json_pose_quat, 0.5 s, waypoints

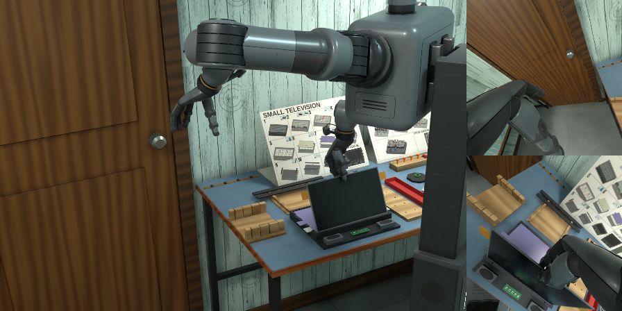R 293 -219 169, -44 24 -86, 76 -41 -50, 0, tips 16 40 123, 24 53 125, 6 53 124, -14 43 56. L 529 199 437, 0 1 -100, -100 0 0, 96, tips 17 13 122, 29 -106 123, 6 -107 125, -18 -107 121. Base. Camera -432 1310 968, 56 -73 -39, -81 -59 -5
{"right": {"position": [0.293, -0.219, 0.169], "rotation": [0.224, -0.830, -0.493, 0.134], "gripper": 0.000, "thumb": [0.016, 0.040, 0.123], "index": [0.024, 0.053, 0.125], "middle": [0.006, 0.053, 0.124], "ring": [-0.014, 0.043, 0.056]}, "left": {"position": [0.529, 0.199, 0.437], "rotation": [0.003, -0.707, 0.708, 0.002], "gripper": 0.096, "thumb": [0.017, 0.013, 0.122], "index": [0.029, -0.106, 0.123], "middle": [0.006, -0.107, 0.125], "ring": [-0.018, -0.107, 0.121]}, "base": [0.000, 0.000, 0.000]}

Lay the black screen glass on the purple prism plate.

{"right": {"position": [0.340, -0.250, 0.120], "rotation": [0.262, -0.820, -0.487, 0.147], "thumb": [0.020, 0.061, 0.114], "index": [0.023, 0.041, 0.120], "middle": [0.006, 0.044, 0.120]}}
